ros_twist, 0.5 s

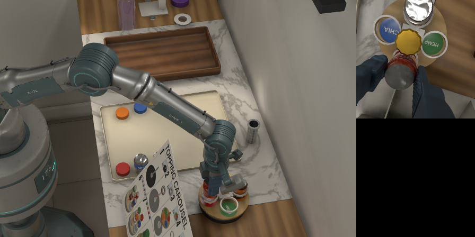R 717 -23 126, -1 -1 -100, 47 -88 0, 45. Base. Camera 806 -996 1589, -13 63 -76, 97 23 3

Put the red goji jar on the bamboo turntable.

twist: {linear: {x: -0.001, y: 0.003, z: -0.020}, angular: {x: 0.00, y: 0.00, z: 0.00}}
gripper: {position: 0.039}
cmd_vel: {linear: {x: 0.000, y: 0.000}, angular: {z: 0.000}}
